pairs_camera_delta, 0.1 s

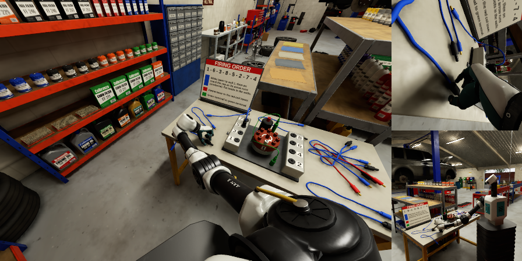R 73 66 849, 35 85 39, 64 -52 56, 24, tips 15 20 124, 15 73 126, 6 44 74, -10 41 65, -21 39 59. Base. Head -30 42. Camera 651, 1 -72 -69

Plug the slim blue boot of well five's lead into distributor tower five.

position x=-5 y=-16 z=-9 grip=+1 thumb thumb_x=+0 thumb_y=-1 thumb_z=+0 index index_x=+0 index_y=+0 index_z=+0 middle middle_x=+0 middle_y=+0 middle_z=+0 ring ring_x=+0 ring_y=+0 ring_z=+0 little little_x=+1 little_y=+0 little_z=+1 | base forward=+0 left=+0 turn_left=+0.0
